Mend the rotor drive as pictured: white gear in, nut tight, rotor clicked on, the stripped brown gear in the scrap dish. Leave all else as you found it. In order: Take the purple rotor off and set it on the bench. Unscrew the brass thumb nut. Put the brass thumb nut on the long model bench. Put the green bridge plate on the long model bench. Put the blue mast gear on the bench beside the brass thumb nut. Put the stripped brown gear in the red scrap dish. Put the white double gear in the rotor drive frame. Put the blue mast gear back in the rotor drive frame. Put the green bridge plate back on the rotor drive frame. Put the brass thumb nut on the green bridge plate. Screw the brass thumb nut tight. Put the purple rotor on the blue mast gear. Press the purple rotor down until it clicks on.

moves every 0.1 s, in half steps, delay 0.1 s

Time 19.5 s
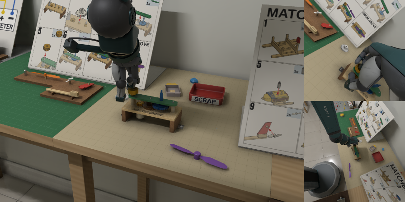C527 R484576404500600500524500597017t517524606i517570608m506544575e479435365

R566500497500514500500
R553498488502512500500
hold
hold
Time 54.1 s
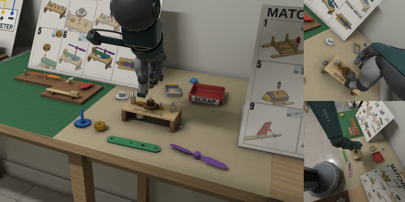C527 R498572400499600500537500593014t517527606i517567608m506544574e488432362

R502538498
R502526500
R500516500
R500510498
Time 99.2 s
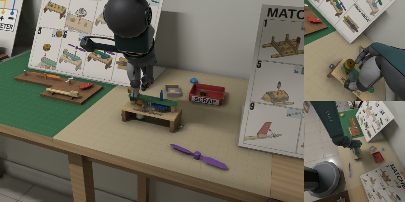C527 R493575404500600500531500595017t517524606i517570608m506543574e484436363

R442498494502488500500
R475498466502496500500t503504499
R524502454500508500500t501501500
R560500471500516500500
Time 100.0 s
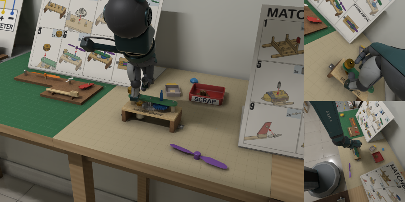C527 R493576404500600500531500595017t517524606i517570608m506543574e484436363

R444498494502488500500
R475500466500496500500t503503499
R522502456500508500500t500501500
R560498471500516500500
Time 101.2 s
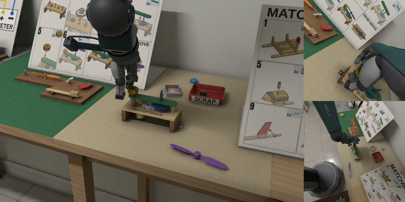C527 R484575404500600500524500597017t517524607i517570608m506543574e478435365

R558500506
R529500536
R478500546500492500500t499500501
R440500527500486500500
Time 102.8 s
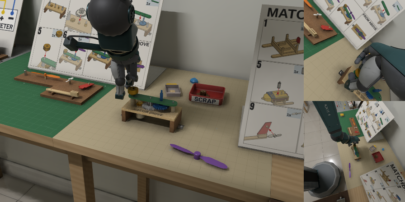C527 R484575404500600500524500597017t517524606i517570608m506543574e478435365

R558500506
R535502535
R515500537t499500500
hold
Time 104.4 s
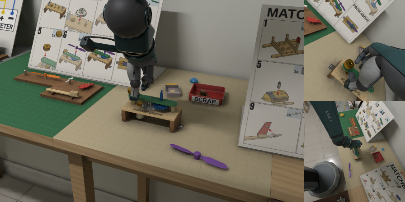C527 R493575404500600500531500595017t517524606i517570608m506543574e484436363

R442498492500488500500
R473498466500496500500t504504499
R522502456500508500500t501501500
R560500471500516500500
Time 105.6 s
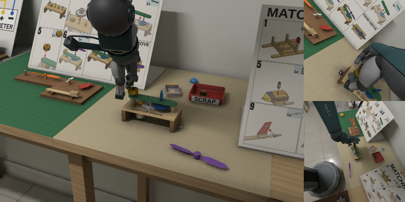C527 R484575404500600500524500597017t517524607i517570608m506543574e478435365

R558500506
R529502536
R480500547500494500500
R442500528500486500500
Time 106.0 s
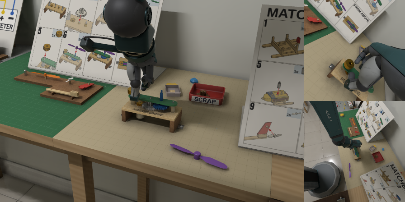C527 R493575404500600500531500595017t517524606i517570608m506543574e484436363

R442496494502488500500t503501500
R474498468t503502499
R522502456500508500500
R560500471500514500500
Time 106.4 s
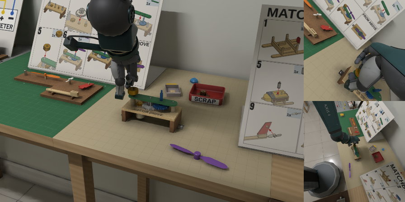C527 R484575404500600500524500597017t517524606i517570608m506543574e478435365

R558500506498512500500
R529500536498504500500
R480500545500494500500
R442500528500486500500
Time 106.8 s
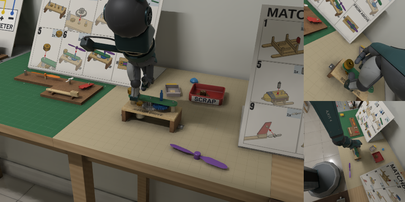C527 R493575404500600500531500595017t517524606i517570608m506543574e484436363

R442500494502488500500
R472498468t504503499
R522500454500508500500t501501500
R560500471500516500500
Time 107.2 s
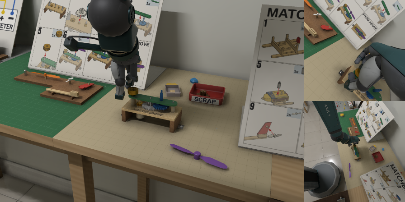C527 R484576404500600500524500597017t517524606i517570608m506543574e478435365

R558500508t499500500
R529500536
R480500545500492500500
R442500528500486500500
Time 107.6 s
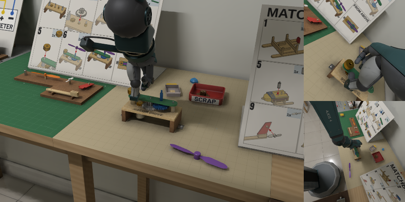C527 R493575404500600500531500595017t517524606i517570608m506543574e484436363

R442498494500488500500t504501500
R472498468t505502499
R522502456500508500500t502501500
R560500471502516500500t500501500
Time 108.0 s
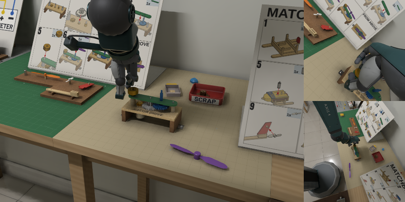C527 R484575404500600500524500597017t517524606i517570608m506543574e478435365

R558500506500512500500t499500500
R535500535
R515498537
R505500516
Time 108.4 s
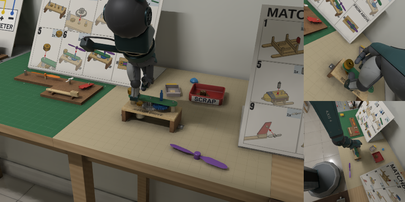C527 R494575404500600500531500595017t517525606i517570608m506543574e484436363

hold
hold
R465500509500492500500
R433500513500486500500
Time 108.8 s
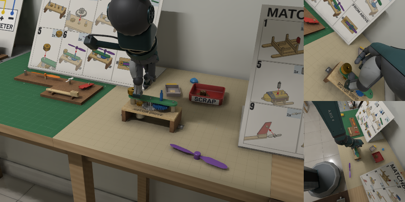C527 R494575406500600500531500595017t517524606i517570608m506543574e484436363

R437500489500488500500
R466502467t510502499
R519502457500508500500
R564500471500516502500t501500500
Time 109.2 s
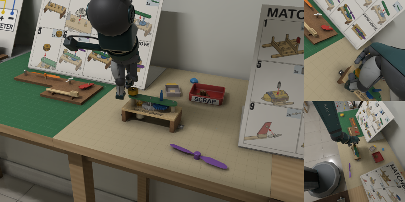C527 R483576404501600500524500597017t516524606i517570608m506543574e478435365

R562500509500514502500
R529500534500504500500t499500500
R478498544500492500500
R442500528500486500500
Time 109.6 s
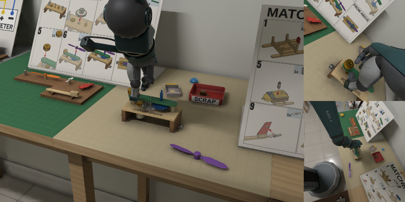C527 R493575404500600500531500595017t517524606i517570608m506543574e484436363

R442500494500488500500
R470500468t509503500
R522502456500508500500t503501500
R562500471502516500500t501500500
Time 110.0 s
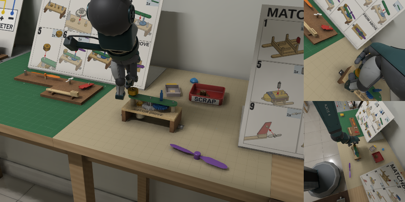C527 R484575404500600500524500597017t517524606i517570608m506543574e478435365

R560500509500512500500t499500500
R529500536
R480498545500494500500
R442500528500486500500
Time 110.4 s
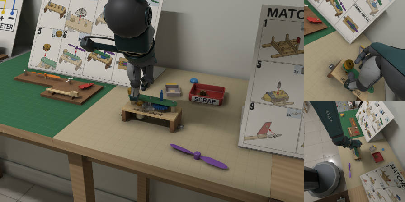C527 R493575404500600500531500595017t517524607i517570608m506543574e484436363

R444498494502488500500
R472498468t506503498
R522502456500508500500t502501499
R561500469500514500500
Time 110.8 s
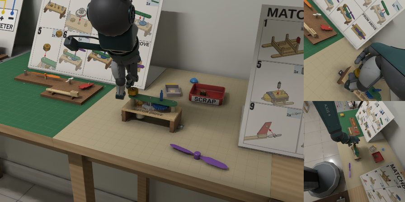C527 R484575404500600500524500597017t517524607i517570608m506543574e478435365

R555500494498512500500
R529500510t499500500
R509498517500502500500
R501500508
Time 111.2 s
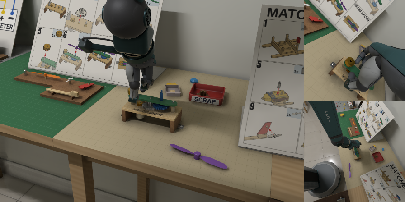C527 R493575402500600500531500595017t518524606i517570608m506543574e484435363

hold
hold
R502490500
R500478500t500503500i500497500
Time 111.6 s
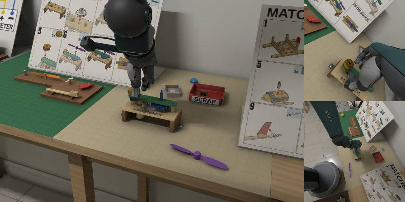C527 R493575402500600500531500595017t517524606i517570608m506543574e484435363

R500464500t500501500i500498499
R502458496t500502500i500497500
R509472487500502500500
R520490473500506500500i500499500
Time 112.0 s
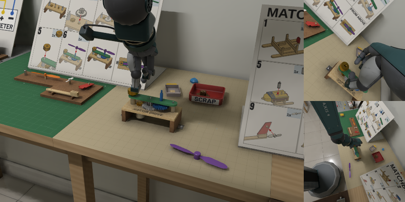C527 R493569402500600500531500595014t517526606i517568607m506543574e484429363

R536500455500512500500t500501500i500498499
R549500436500516500500t500499500i500499500
R560500420500520500500t501500500i500500501
R565500413500524500500i500501500
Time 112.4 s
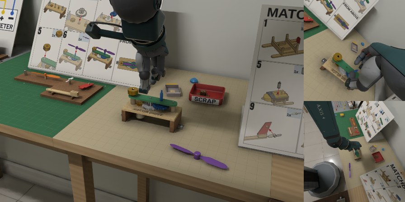C527 R500568394500600500539500592012t517527606i517566607m506543574e490427361

R569502411500526500500
R569504413498526500500
R560516422498522500500
R549534436500520500500
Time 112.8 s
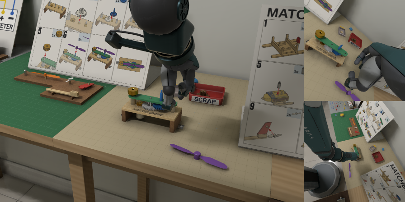C527 R513568376500600500554500584013t518527606i517567607m506543574e503427354

R536556455500514500500i500499500
R524568470500510500500
R513560483
R507544492
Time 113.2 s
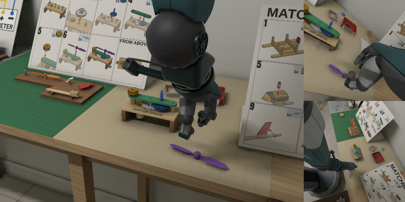C527 R520578366499600500563500577013t518527606i517567607m506543574e511438349

R502528498
R502518498
R500512498
R502508500
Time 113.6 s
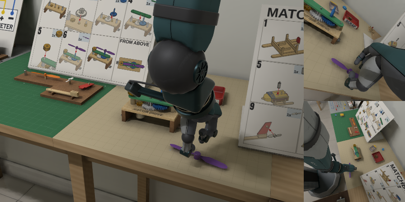C527 R521585365500600500564500577013t518527606i517567607m506543574e512445348

hold
hold
hold
R500512498500500500500
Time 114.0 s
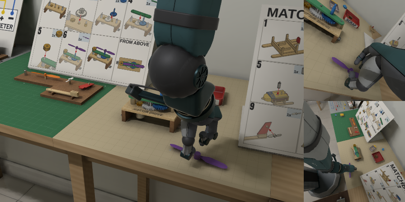C527 R521586365500600500564500577013t518527606i517567607m506543574e512446347

R502522498
R502522500
R502514500
R500508500
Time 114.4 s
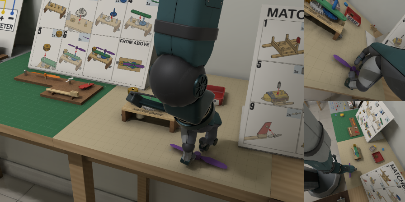C527 R522590365500600500564500577013t518527606i517567607m506543574e512449347

hold
hold
Rt500505500i500495500
hold
hold
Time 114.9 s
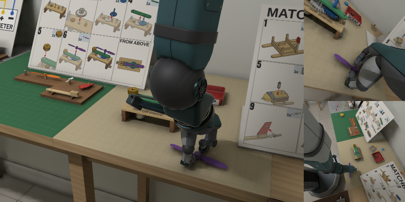C527 R522591365500600500564500577010t518529606i518565608m506543574e511450347

Ri501495500
Rt500501500i501495500
Rt500502500i501495500
Rt500503500i500495500
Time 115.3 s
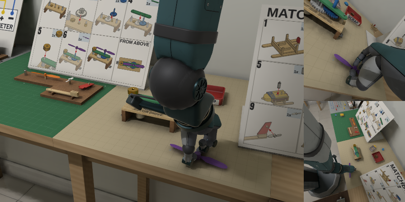C527 R522591365500600500564500577004t518532606i519559608m506543574e511450347

Rt500503500i500495500
Rt500500499i500498499
Rt501502498i501497497m500500497
Ri501497497
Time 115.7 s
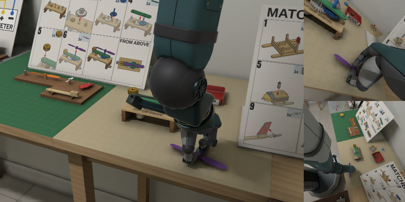C527 R522591365500600500564500577002t518533606i518557608m506543574e511450347

Rt501505498i501496498m501500497
Rt500504499m501500497
Rm500500497
Rt499503499m500500497
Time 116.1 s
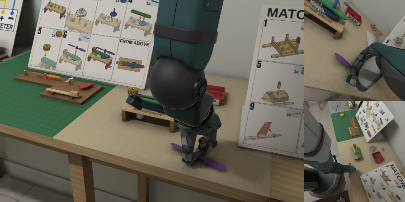C527 R522591365500600500564500577001t518534606i519557608m507543570e511450347

Rm500500497
R500492500m500500497
R500482500
R500468500
